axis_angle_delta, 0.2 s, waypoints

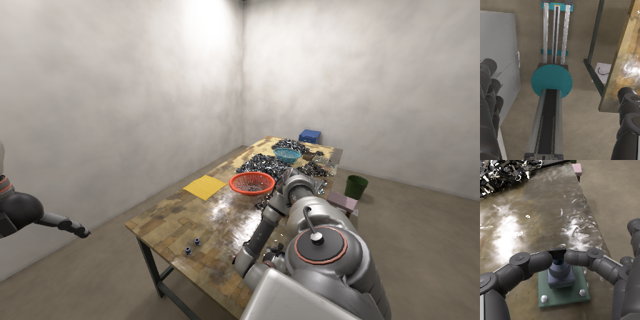R 207 -599 70, -9 -90 -42, -99 10 1, 11, tips 0 -17 129, 23 78 145, 0 12 132, -23 78 145. L 557 -41 451, 0 0 -100, 0 -100 0, 126, tips 0 76 145, 23 -74 147, 0 -74 147, -23 -74 147. Base. Camera 100 -76 776, 49 -75 -44, -84 -54 0

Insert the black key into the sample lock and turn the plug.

right position: 0.0 0.0 -0.1; rotation: 0.04 0.02 -1.00 6.9; gripper: 0.0; thumb: 0.0 1.6 -1.1; index: 0.0 0.0 0.0; middle: 0.0 -2.4 -1.7; ring: 0.0 0.0 0.0
left position: 0.0 0.0 0.0
base: 0.0 0.0 0.0
